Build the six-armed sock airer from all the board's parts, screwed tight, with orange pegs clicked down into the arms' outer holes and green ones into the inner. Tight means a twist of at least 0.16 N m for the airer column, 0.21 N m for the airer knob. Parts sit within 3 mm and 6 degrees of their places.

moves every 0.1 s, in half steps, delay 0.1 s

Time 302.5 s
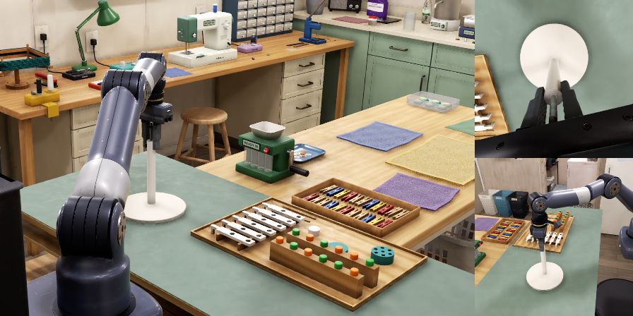C521 R448674723500600499418500557023e443612639

R499498498499614498500
R499498498499616498500
R499498498499616498500
R499498498498618496500
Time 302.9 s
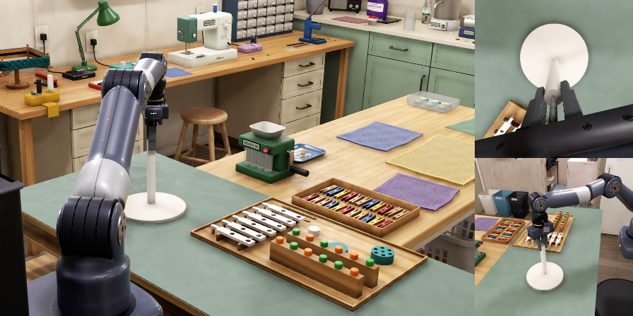C521 R448674723499600500488500599023e444611639

R499498498498620496500
R499498498496618497500
R500498500497618499500
R500498500497618499500
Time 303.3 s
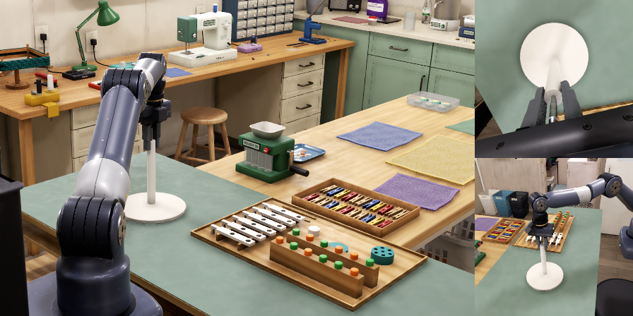C521 R448674723500600500569500572023e443611638

R500498500497618499500
R500498500497616499500
R500498500499618498500
R500498500499618498500
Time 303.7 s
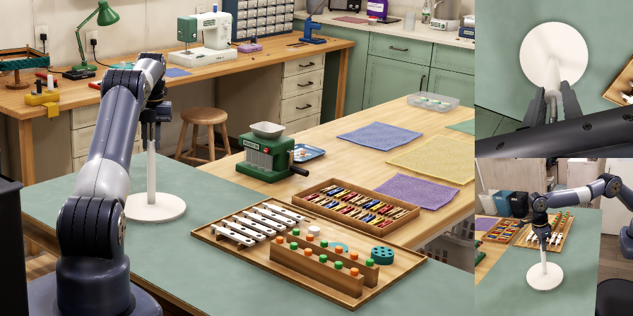C521 R447674723500600499600500494023e443611639

R500498500499620498500
R501498502499618498500
R503498501499618498500
R502498499499618498500
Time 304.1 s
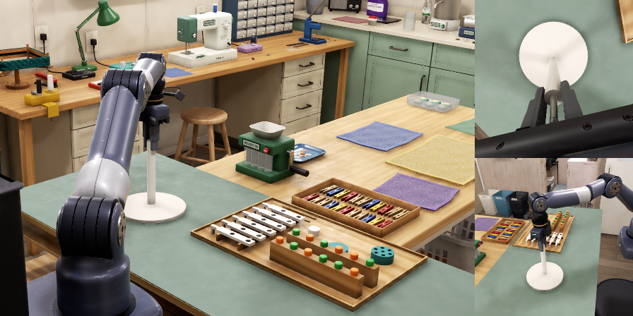C521 R447674723500600499558500418023e443611639

R502498499499616498500
R502498499498616496500
R502498499498618496500
R502498499496616497500
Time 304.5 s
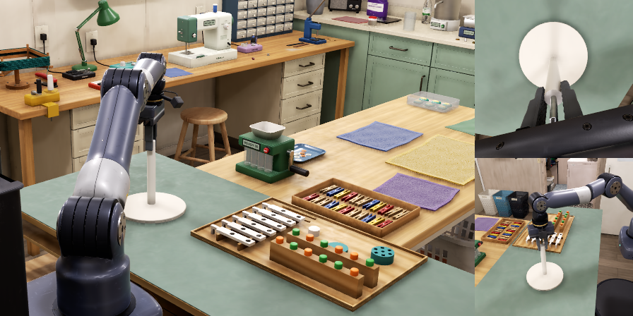C521 R447674723500600500475500403023e443611639

R504498498497618499500
R501498497497616499500
R501498497497598499500
R501498497497576499500
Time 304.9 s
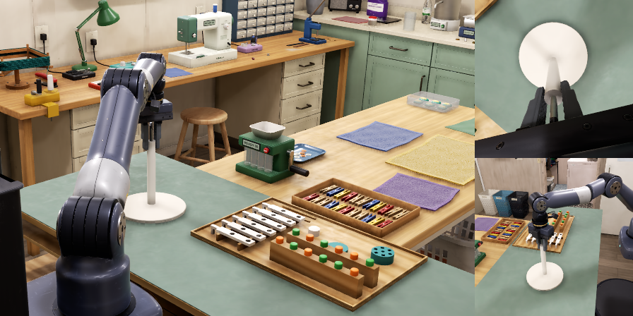C521 R447674723500600500410500456023e443611639

R501498497497542499500
R501498497497514499500
hold
hold
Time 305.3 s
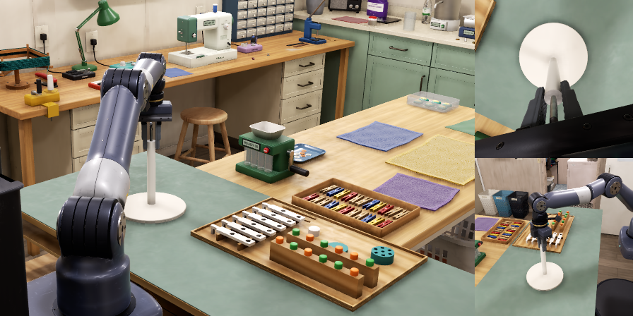C521 R447674723500600500402500481023e443611639

R501498497500500500500
hold
hold
hold
R501498497500500500500
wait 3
R501498497500500500510
hold
hold
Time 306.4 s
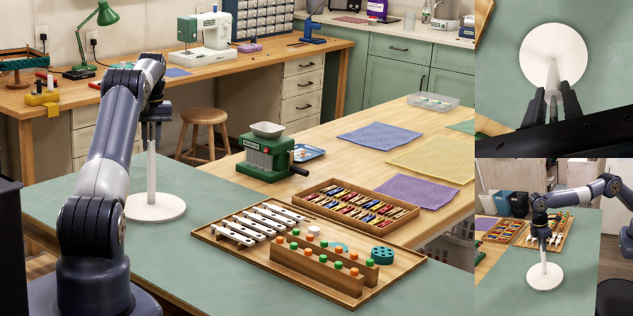C521 R447674723500600500402500482028e443611639

hold
R500498496500492500500
R500498496498470501500
R499496498498442501500
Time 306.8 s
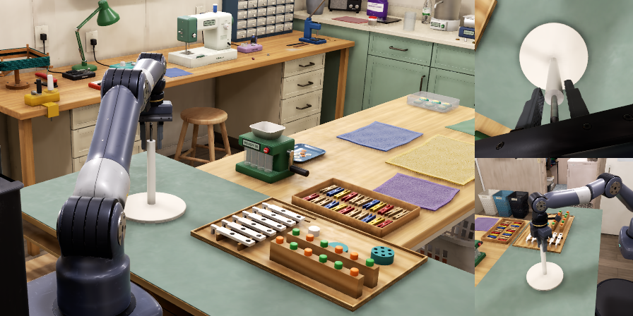C521 R448674723500600500403500477033e443611639

R499498498500416500500
R500498496501400502500
R500496496501392502500
R501496497501392502500
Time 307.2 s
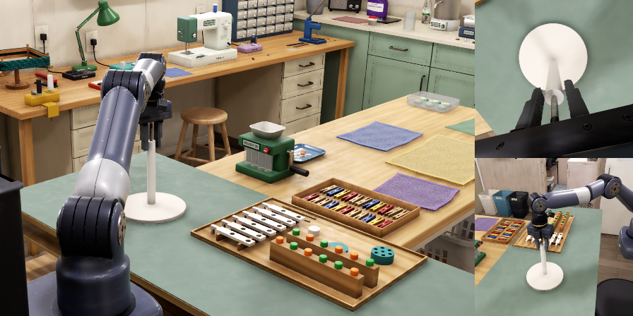C521 R447674723500600499436499423033e443612639

R499498498501392502500
R501498497501392502500
R501498497503390501500
R500498496503390501500
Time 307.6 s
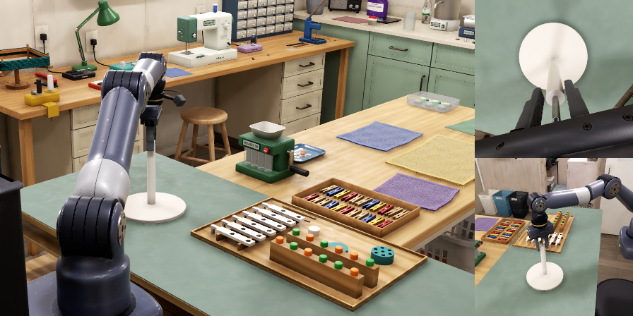C521 R448674723500600499512499401033e443612639

R500498496500392500500
R501498497500392500500
R499498498501392502500
R500498496501396502500
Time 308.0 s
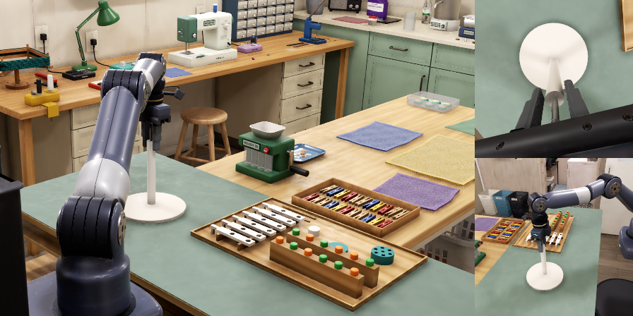C521 R447674723500600499580499441033e443612639

R500498496500412500500
R501498497500434500467
R499498498500464500500
hold
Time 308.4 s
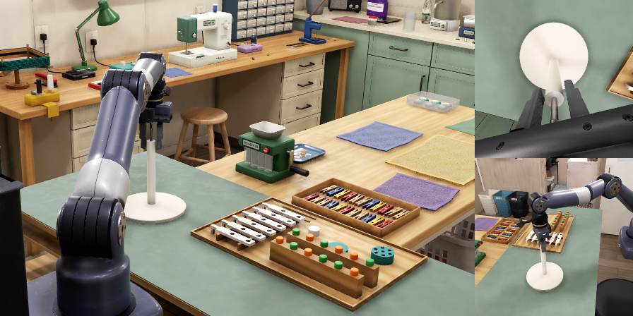C521 R447674723500600499600500495033e443612639

R500498496500498500500
hold
hold
hold
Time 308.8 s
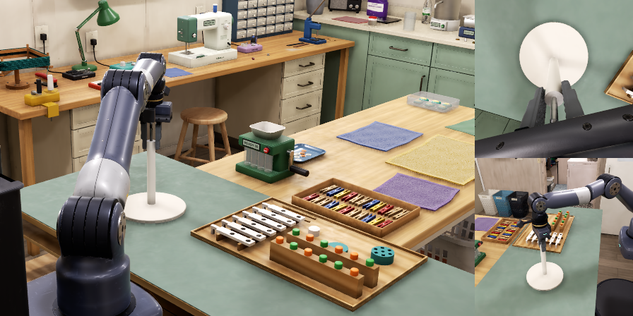C521 R447674723500600499600500497024e443612639

hold
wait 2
R501496497500520500500
R501496497500542500500
R501496497500562500500
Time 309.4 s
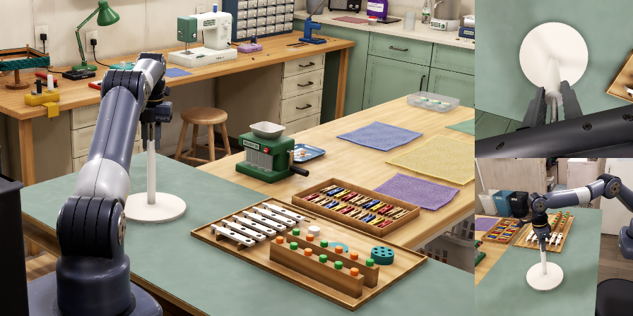C521 R447674723500600499599500486023e443612639

R501498497500574500500
R501498497499578498500
R499498498499580498500
R499498498499582498500
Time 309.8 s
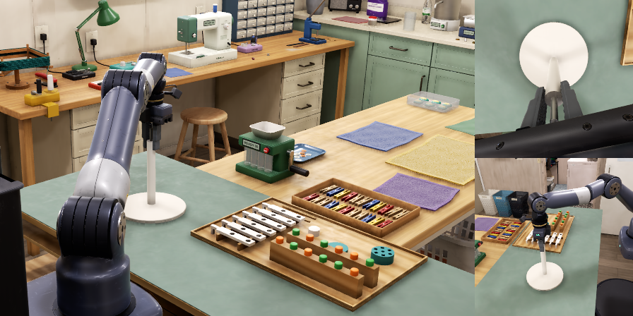C521 R448674723500600499577500436023e444612639

R499498498499584498500
R499498498499578498500
R499498498499568498500
R499498498499558498500
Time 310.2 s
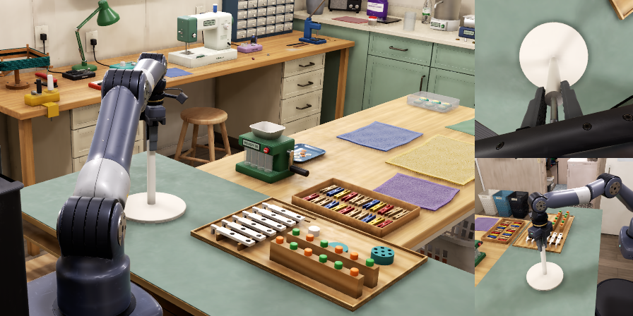C521 R448674723499600500528500404023e444611639

R499496498499548498500
R499496498498540496500
R499496498498532496500
R499496498499522498500
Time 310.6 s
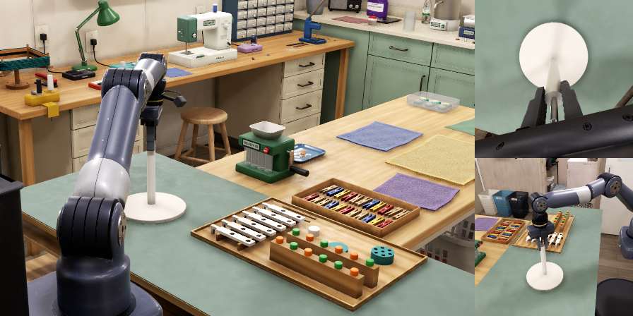C521 R448674723500600500497500400023e444611639

R499496498499514498500
R499496498499508498500
hold
hold
